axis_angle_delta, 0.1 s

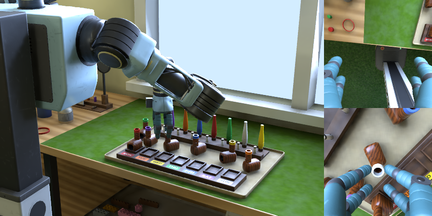R 439 -162 854, 0 0 -100, -82 -57 0, 19, tips 19 -18 131, 19 18 131, -19 17 131, -19 -17 131. L 323 182 1087, 0 0 -100, 0 -100 0, 112, tips 19 66 131, 19 -66 131, -19 -66 131, -19 66 131. Base. Camera -828 -816 1439, 84 43 -33, 46 -89 -1

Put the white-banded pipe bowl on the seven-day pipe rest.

right position: 0.0 0.1 -0.8; rotation: 0.06 0.05 -1.00 0.3; gripper: 1.4; thumb: 0.0 0.1 0.0; index: 0.0 -0.2 0.0; middle: 0.0 -0.2 0.0; ring: 0.0 0.2 0.0
left position: 0.0 0.0 0.0; rotation: 1.00 0.02 -0.03 0.1
base: 0.0 0.0 0.0
